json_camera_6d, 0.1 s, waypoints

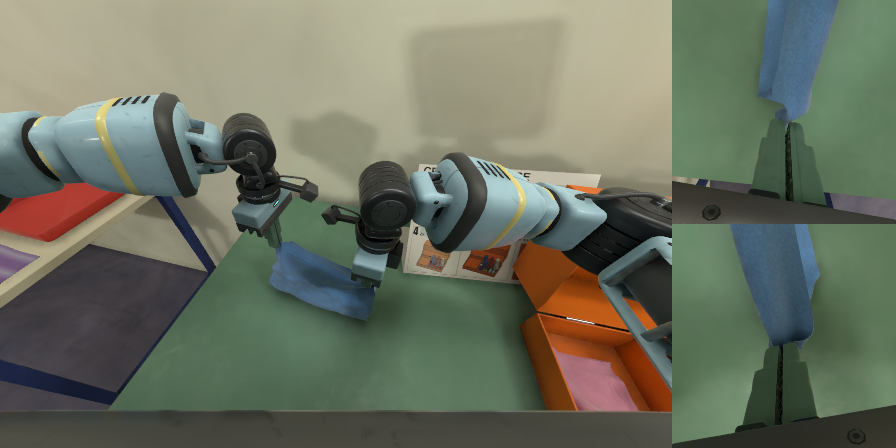R 62 110 443, -2 71 71, 31 -67 68, 2. L -128 34 470, -1 72 70, -33 66 -68, 2. Base. Head 0 44. Camera 550, 0 -72 -70
{"right": {"position": [0.062, 0.110, 0.443], "rotation": [-0.950, -0.231, 0.211, 0.313, -0.667, 0.676], "gripper": 0.002}, "left": {"position": [-0.128, 0.034, 0.470], "rotation": [0.944, 0.235, -0.233, -0.330, 0.656, -0.679], "gripper": 0.002}, "base": [0.000, 0.000, 0.000], "head": [0.001, 0.769]}

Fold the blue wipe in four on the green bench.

{"right": {"position": [0.083, 0.077, 0.433], "rotation": [-0.948, -0.235, 0.214, 0.317, -0.667, 0.675], "gripper": 0.001}, "left": {"position": [-0.116, 0.007, 0.465], "rotation": [0.944, 0.235, -0.232, -0.330, 0.657, -0.678], "gripper": 0.000}, "base": [0.000, 0.000, 0.000], "head": [0.001, 0.770]}
